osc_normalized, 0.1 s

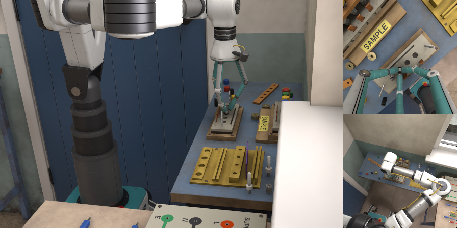R 492 -106 51, 0 0 -100, -96 -27 0, 8, tips 0 -10 200, 9 6 200, -9 5 201. Base. Camera 668 -1287 569, -25 88 -41, 97 25 -7

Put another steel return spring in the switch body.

[0.005, 0.001, -0.005, 0.000, 0.000, 0.000, 1.00, 0.000, 0.000, 0.000, 0.000, 0.000, 0.000, 0.000, 0.000, 0.000, 0.000, 0.000, 0.000]
